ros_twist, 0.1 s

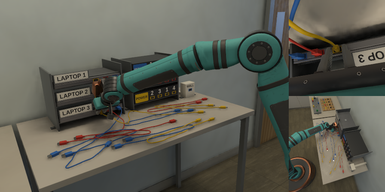R 781 559 60, 74 12 -66, -16 99 0, 24. Camera -329 789 471, 88 -37 -30, -40 -92 -5

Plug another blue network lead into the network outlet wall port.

twist: {linear: {x: -0.094, y: -0.075, z: 0.105}, angular: {x: 0.00, y: 0.00, z: -0.44}}
gripper: {position: 0.028}
